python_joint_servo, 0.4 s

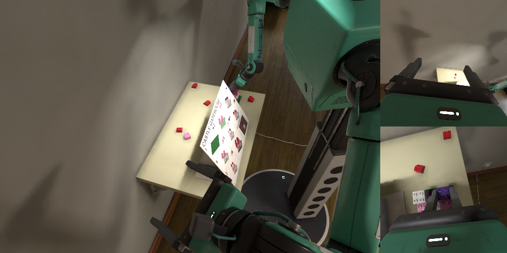R joints 22 77 -105 112 -29 -56 -42, 249 -497 85, 52 -26 -81, -43 -90 1, 31. L joints 20 42 29 114 -87 88 -7, 537 419 636, 65 -68 -34, -61 -73 30, 110. Torso joints 915. Base. Camera 491 637 1065, 1 -66 -75, -99 7 -8
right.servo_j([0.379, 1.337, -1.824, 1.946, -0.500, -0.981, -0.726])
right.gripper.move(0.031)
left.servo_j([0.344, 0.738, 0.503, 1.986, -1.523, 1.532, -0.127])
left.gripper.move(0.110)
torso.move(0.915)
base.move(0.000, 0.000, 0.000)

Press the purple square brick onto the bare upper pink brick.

right.servo_j([0.375, 1.337, -1.824, 1.944, -0.513, -0.979, -0.712])
right.gripper.move(0.047)
left.servo_j([0.342, 0.737, 0.504, 1.986, -1.523, 1.532, -0.129])
base.move(0.000, 0.000, -0.001)
